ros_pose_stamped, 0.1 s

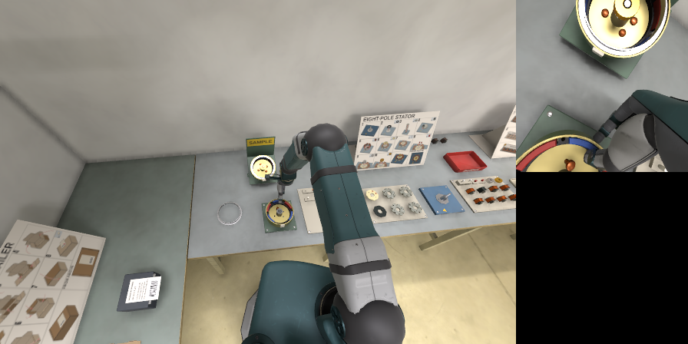R 491 200 859, -59 -8 -80, 79 10 -60, 6, tips 15 30 125, 16 58 126, 7 45 63. Base. Head 14 55. Camera 10 191 1758, 56 14 -82, 24 -97 0
pose: {position: {x: 0.4907, y: 0.1996, z: 0.8591}, orientation: {x: -0.627, y: -0.713, z: 0.237, w: 0.209}}
gripper: {position: 0.0064}
thumb: {thumb_x: 0.0151, thumb_y: 0.0302, thumb_z: 0.1248}
index: {index_x: 0.0158, index_y: 0.0579, index_z: 0.1256}
middle: {middle_x: 0.0068, middle_y: 0.0452, middle_z: 0.0629}
base: {forward: 0.0000, left: 0.0000, turn_left: 0.000}
head: {pan: 0.244, tilt: 0.959}

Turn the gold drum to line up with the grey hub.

pose: {position: {x: 0.4907, y: 0.1961, z: 0.8589}, orientation: {x: -0.645, y: -0.696, z: 0.231, w: 0.215}}
gripper: {position: 0.0000}
thumb: {thumb_x: 0.0161, thumb_y: 0.0398, thumb_z: 0.1224}
index: {index_x: 0.0169, index_y: 0.0507, index_z: 0.1235}
middle: {middle_x: 0.0068, middle_y: 0.0452, middle_z: 0.0627}
